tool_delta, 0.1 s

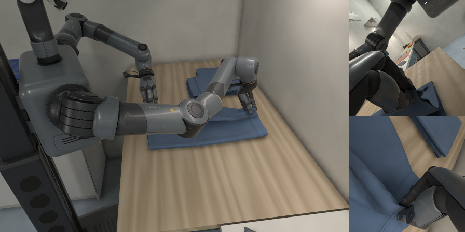R 287 639 911, 30 90 -33, -5 36 93, 1, tips 17 33 125, 24 50 125, 6 51 125, -13 48 121. L -133 601 909, 12 86 -50, -19 52 84, 0, tips 14 -36 123, 24 -50 125, 6 -51 125, -13 -48 121. Base. Camera 705, -2 58 81, 100 4 0

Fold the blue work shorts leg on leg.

R503511504503498499499t504533487i498483493m500491495r500501500 L499524506502500500500t506472488i498518491m500510495r500500499 B500500500
